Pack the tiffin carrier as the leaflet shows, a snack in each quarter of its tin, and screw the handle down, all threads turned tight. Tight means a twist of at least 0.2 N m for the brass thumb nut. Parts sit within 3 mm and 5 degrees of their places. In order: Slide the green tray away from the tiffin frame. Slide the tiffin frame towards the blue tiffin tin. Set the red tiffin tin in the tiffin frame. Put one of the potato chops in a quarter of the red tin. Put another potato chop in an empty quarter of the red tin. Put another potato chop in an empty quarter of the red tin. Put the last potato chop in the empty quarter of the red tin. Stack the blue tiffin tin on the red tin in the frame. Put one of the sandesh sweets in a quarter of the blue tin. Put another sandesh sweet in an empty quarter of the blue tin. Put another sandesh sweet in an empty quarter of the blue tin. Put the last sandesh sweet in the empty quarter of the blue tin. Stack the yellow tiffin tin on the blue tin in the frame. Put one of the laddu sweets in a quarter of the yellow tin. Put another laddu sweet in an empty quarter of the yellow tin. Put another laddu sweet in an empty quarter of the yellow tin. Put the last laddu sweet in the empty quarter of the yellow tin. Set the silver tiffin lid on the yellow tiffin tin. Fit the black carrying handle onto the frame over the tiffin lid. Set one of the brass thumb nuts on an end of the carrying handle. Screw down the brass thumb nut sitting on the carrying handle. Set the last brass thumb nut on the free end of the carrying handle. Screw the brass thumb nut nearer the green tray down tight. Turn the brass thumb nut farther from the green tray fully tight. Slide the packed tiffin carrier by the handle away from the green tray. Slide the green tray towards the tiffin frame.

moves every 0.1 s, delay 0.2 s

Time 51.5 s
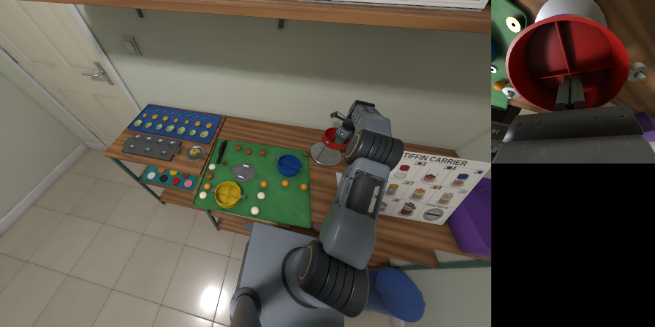C556 R615656390500600499583500556001e579580318 E514555

R500529500
R500529500
R500528501
R500526501
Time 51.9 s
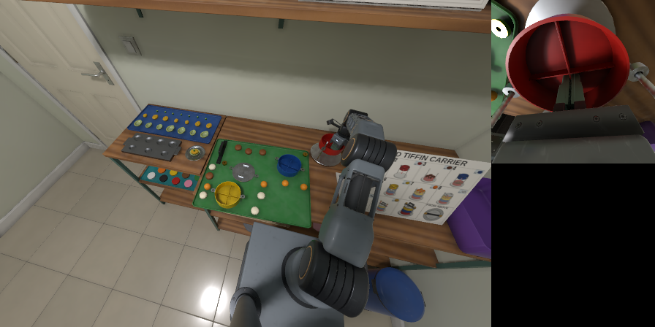C556 R615668390500600499583500556001e580585319 E514555

R500521501
R500516500
R500511500
R500507501
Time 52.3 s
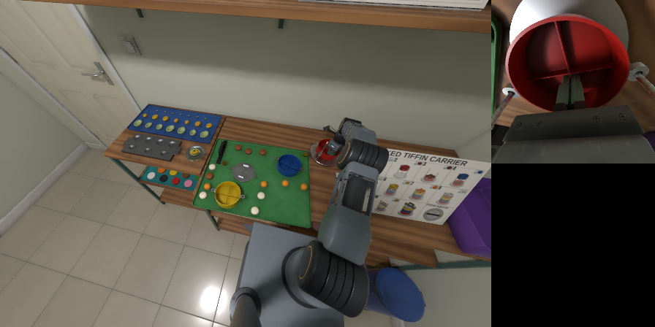C556 R615678390500600499583501556001e581592321 E514555

R500503501
hold
R500501500
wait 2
R499501500500502500500
R499501499500503500500
